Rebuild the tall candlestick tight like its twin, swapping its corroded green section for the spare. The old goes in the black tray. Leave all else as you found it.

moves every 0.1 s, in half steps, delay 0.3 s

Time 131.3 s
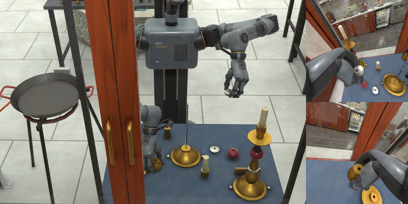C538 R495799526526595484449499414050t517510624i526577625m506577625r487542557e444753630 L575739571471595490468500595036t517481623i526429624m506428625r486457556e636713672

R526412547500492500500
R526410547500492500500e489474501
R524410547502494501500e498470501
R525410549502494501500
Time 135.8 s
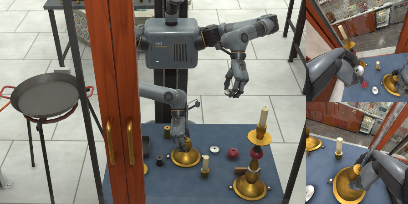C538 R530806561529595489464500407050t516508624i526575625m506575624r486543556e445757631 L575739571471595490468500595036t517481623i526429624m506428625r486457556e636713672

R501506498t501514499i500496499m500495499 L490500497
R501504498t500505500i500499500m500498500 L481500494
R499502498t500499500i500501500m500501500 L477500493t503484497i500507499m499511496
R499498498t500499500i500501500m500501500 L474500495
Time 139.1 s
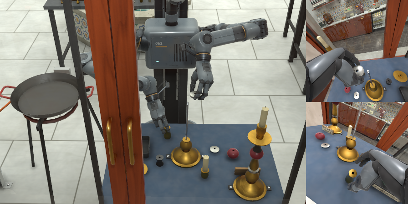C538 R508808598530595502507500400064t517506624i527587625m506587625r487540567e408752654 L537736565471595490468500595036t516481623i526429625m506428624r486457556e616707648

R506540500t500509500i499487500m500489500 L487518496
R504518499t500509500i499493500m500495500 L498522499
R502506501t500499499i500499499m500500499 L500528500
Rt500504499i500498499m500497499r500500499 L500542500
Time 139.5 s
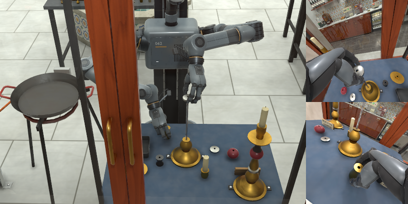C538 R510820597530595502507500400035t517520624i526573625m506571625r487540567e411758653 L530738562471595490468500595036t517481624i526429624m506428624r486457556e611707644

Rt500510497i500494498m500494497r500500497 L500558500e509516498
Rt501514497i499493498m500492498 L500580500e510522495
Rm500493498r500500497 L500598500e511532491
Rt501514497i499493499m500492498r500500497 L500608500e508538488
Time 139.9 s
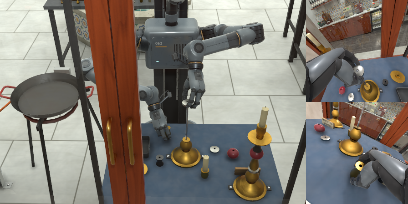C538 R510821597530595502507500400031t517522623i526569625m506569624r487540566e411760653 L530746562471595490468500595036t517481624i526429624m506428624r486457556e611710643

Rr500500497 L500610500e506542487
Rr500500497 L500606500e504542487
L500606500e500542485
Rt501515497r500501497 L500594500
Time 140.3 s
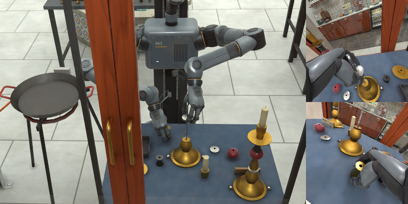C538 R510821597530595502507500400029t517522623i525567624m506568624r487540562e411760653 L530768562471595490468500595036t517481624i526429624m506428624r486457556e613716641

L500576500
L500554500
Rr500501499 L500534500
L500514500
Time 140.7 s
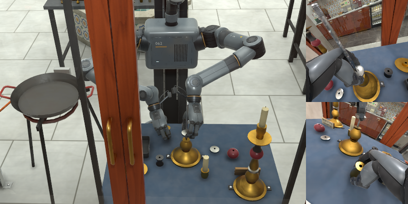C538 R510821597530595502507500400029t517522623i525567625m506568624r487541558e411760653 L530789562471595490468500595036t517481624i526429624m506428624r486457556e613725638

L500504500
hold
hold
Lt500492499i500503500m500505499
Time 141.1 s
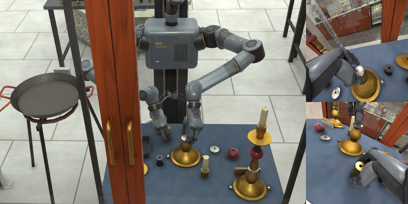C538 R510821597530595502507500400029t517522623i525567625m506568624r487542557e411760653 L530795562471595490468500595036t517481624i526429624m506428624r486457556e613729637

L500500500t499500500i500501500m500501500
L500498500t500501500i500499500m500499500
R500498500 L500498500t500501500i500498500m500498500
R500482500 L500496500t500501500i500498500m500498500
R500460500 L504492501t500502500i500497500m500497500
R502432499500502500500 L517484505t500508500i501491500m500492500r500501504
R502408494500504500500 L534476512t500512500i501486500m500487500r500501505
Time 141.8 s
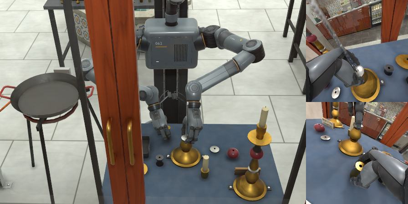C538 R510821597530595502507500400029t517522623i525567625m506568624r487542557e411760653 L529795562471595490468500595040t517483624i526428625m506427625r486457556e613729637

R504398487500506500500 L549468518t500515500i502483500m500483500r500501505e536476533
R507398481500510500500 L557466519t500515500i501484500m500484500r500501505e542474541
R507396475500514500500 L564472516t500509500r500501505e545480546
R509398469500516500500 L571486514r500501504
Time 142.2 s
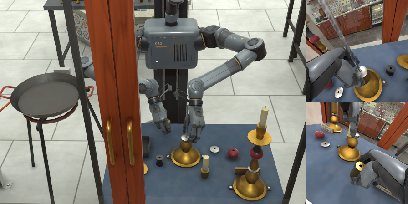C538 R510808596530595501505500400029t517522623i525567625m506568624r487542557e410754652 L533792563471595490468500595056t517490624i527418625m506418625r487458560e616728639

R509400467501518498500 L577514506
R509402467500518500500 L581540494
R508400465500518500500 L582554489
R508400465500518500500 L582556489
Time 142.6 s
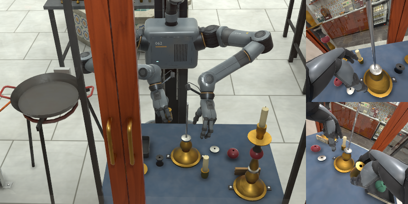C538 R512786591530595498495500400029t517522623i525567625m506568624r487542557e414745648 L547786566471595490468500595085t516504624i528403625m506403625r487459566e626724649

R509400467500518500500 L582556489e521512527
R509402467498518499500 L580556490
R510402465498518499500e547460476 L576552489
R511406464500518500500 L569550491
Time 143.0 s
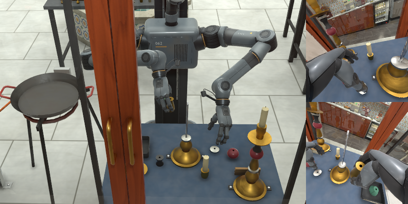C538 R514765583530595495481500402029t517522623i525567625m506568624r487542557e421737642 L565796565471595490468500595085t516504624i528402625m506402625r487460566e633728657

R519422456500514500500 L554538493
R527442451500510500500 L537524496
R525464455 L518512497
R520480466498502499500
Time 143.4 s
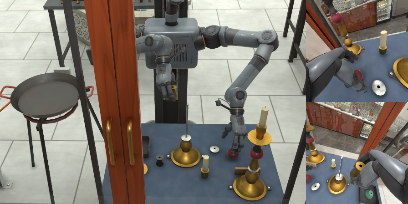C538 R516744575529595490468500405029t517522623i525567625m506568624r487542557e431727636 L581808562471595490468500595085t516504624i528402625m506402625r487460566e636731661

R509492482
R502498494
hold
hold
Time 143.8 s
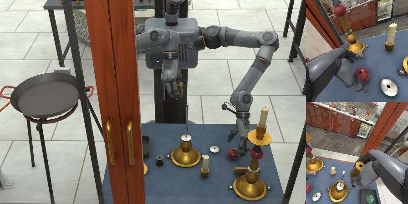C538 R521735566528595489464500407029t517522623i525567625m506568624r487542557e442722633 L586812562471595490468500595085t516504624i528402625m506402625r487460566e637732662

hold
R512498495 L498518499t500498500i500503500m500502500
R526498491 L494536498t500493500i499508500m500508500
R535502487 L494544498t500489500i499511500m500512500
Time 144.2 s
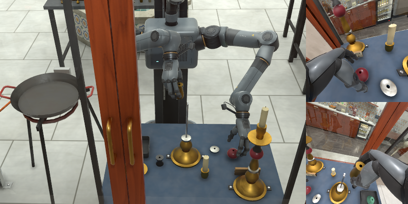C538 R522735565529595489464500407029t517522623i525567625m506568624r487542557e442722633 L586812562471595490468500595085t516504624i528402625m506402625r487460566e637732662

R537508486 L495536496t500490500i499511500m500512500
R526512491 L496522499t500491500i499511500m500512500
R509516496 Lt500491500i499511500m500512500
R500520500 Lt500491500i500505500m500505500
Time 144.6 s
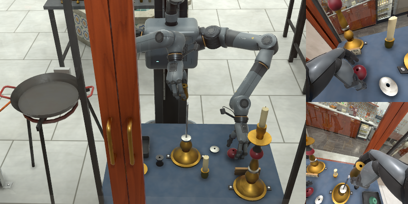C538 R527735563529595489464500407029t517522623i525567625m506568624r487542557e447721631 L585819561471595490468500595067t517495624i527412625m506412625r487460566e636735660

R500526500 Lt500492500i500505500m500500499
R500538500 Lt501498500i500502500m500503499
R500554500 Lt501493499i500506499m500507498r500500497
R499574498 Lt501488498i499508498m500509498
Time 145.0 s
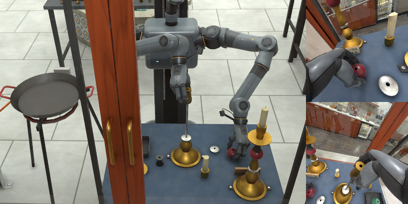C538 R530739562529595489464500407029t517522623i525567625m506568624r487542557e450722630 L585821561471595490468500595049t516487624i526422625m506422625r487460566e636737659

R497592497 Lt501487498r500500497
R497602497e487550496 Lt501483498i499509499m500509499r500500497
R499604498e488554497 Lr500500497e497494497
R499604498 Lr500500497
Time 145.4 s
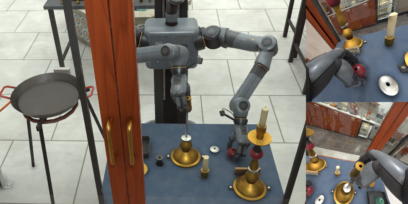C538 R530753562529595489464500407029t517522623i525567625m506568624r487542557e447727630 L585821561471595490468500595047t517487624i526424624m506424624r487460564e636737659

R497604497 Lr500500497
R499590498
R499574498 Lr500499498
R497550497
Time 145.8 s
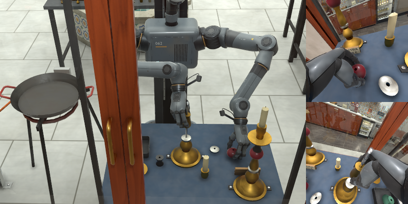C538 R530775562529595489464500407029t517522624i525566625m506567624r487542557e444738629 L585820561471595490468500595047t517487624i526424625m506424625r487460560e636736659

R497532497
R499514498 Lr500499499
hold
hold
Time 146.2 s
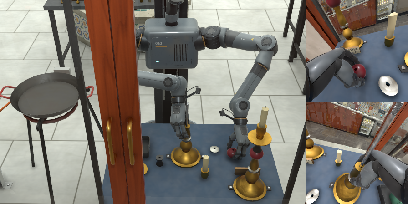C538 R530789562529595489464500407029t517521624i525566625m506567624r487542557e444745630 L585820561471595490468500595047t517488624i526424625m506424625r487459558e636736659

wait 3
L499500498
hold
hold
L501500498
